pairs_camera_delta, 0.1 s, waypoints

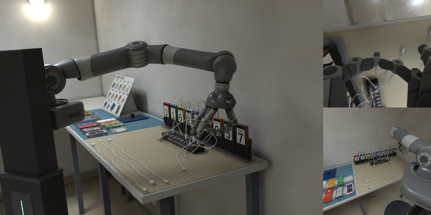R 225 103 1413, -7 99 15, -96 -2 -30, 8, tips 0 -18 158, 30 95 176, 0 14 161, -30 96 176. Base. Camera 537, -7 -98 -19

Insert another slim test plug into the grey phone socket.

position x=-16 y=+64 z=-3 rotation rx=+1.2 ry=+17.2 rz=+2.8 grip=-8 thumb thumb_x=+0 thumb_y=+9 thumb_z=-4 index index_x=+0 index_y=+0 index_z=+0 middle middle_x=+0 middle_y=-13 middle_z=-7 ring ring_x=+0 ring_y=+0 ring_z=+0 | base forward=+0 left=+0 turn_left=+0.0
